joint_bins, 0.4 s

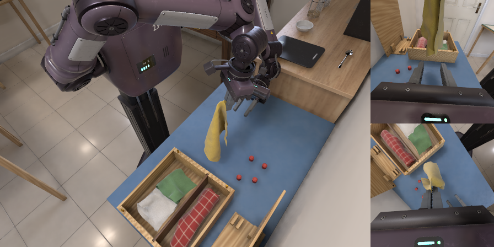R joints 136 -12 -117 92 -63 52 -53, 377 73 366, -10 -18 -98, -88 47 0, 2. L joints 32 86 -76 110 -15 48 -146, 348 200 199, 9 -95 -31, -100 -10 0, 37. Torso joints 821. Base. Camera 651 -292 901, -48 34 -80, 69 72 -10

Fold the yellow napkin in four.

132 124 129 130 129 124 95 0 128 128 128 128 128 128 128 85 127 128 128 128
